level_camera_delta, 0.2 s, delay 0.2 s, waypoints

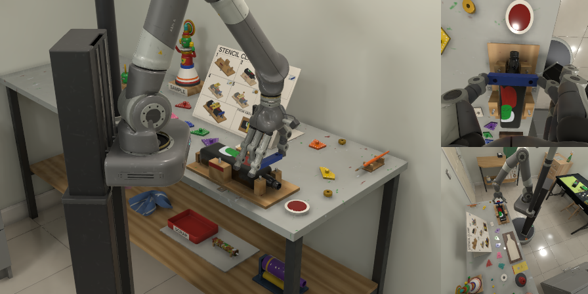R 136 826 1585, -1 100 -1, -72 -1 -69, 97, tips 0 -64 175, 30 103 173, 0 56 178, -30 103 173. Base. Camera 950, 0 45 89, 100 1 0

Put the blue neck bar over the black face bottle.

R501504500500501500486t500532497i500506496m500454490r500506496 B500500501
